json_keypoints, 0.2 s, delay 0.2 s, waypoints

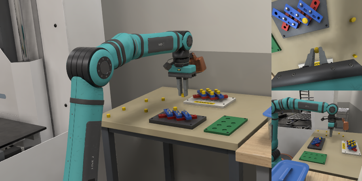R 746 146 86, 0 0 -100, -21 98 0, 15. Camera -495 -1001 549, 63 74 -25, 74 -66 -8
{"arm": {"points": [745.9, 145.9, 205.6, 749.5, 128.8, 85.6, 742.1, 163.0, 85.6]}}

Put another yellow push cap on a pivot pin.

{"arm": {"points": [692.5, 95.1, 204.5, 694.6, 85.2, 84.5, 690.3, 104.9, 84.5]}}
